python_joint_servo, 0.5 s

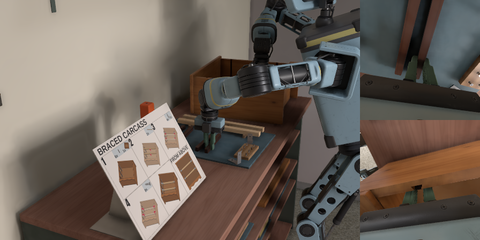R joints 137 26 -115 128 -78 66 9, 338 -90 148, 1 0 -100, 100 -8 1, 13. L joints 118 53 -121 104 -92 65 -44, 467 309 23, 0 0 -100, -100 7 0, 13. Torso joints 459. Base. Camera 44 1826 750, 32 -88 -36, -94 -33 -2
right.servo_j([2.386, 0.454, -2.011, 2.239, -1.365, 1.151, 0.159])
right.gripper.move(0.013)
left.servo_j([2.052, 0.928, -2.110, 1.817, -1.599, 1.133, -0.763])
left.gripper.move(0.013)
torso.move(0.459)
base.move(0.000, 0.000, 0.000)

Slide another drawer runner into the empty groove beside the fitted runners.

right.servo_j([2.384, 0.448, -2.011, 2.231, -1.356, 1.159, 0.155])
right.gripper.move(0.028)
left.servo_j([2.051, 0.928, -2.110, 1.815, -1.599, 1.132, -0.764])
left.gripper.move(0.000)
